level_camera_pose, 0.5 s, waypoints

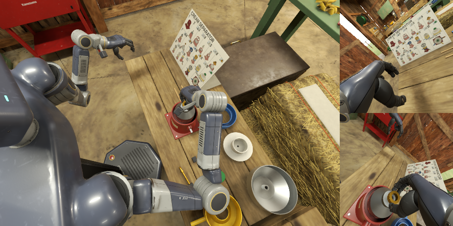R 70 625 316, 0 100 0, -38 0 93, 30, tips 15 23 124, 24 68 126, 6 68 125, -10 43 56, -22 41 51. L -246 647 643, 21 96 16, -77 26 -59, 60, tips 15 -9 124, 23 -84 126, 7 -84 125, -10 -40 66, -21 -39 59. Base. Camera 864, -1 92 40, 100 1 0
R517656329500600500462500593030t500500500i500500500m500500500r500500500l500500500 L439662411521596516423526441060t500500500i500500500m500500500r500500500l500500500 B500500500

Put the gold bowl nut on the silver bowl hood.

R517658329501600500463500593015t501510498i499495499m500496499r500499500 Ll500500499
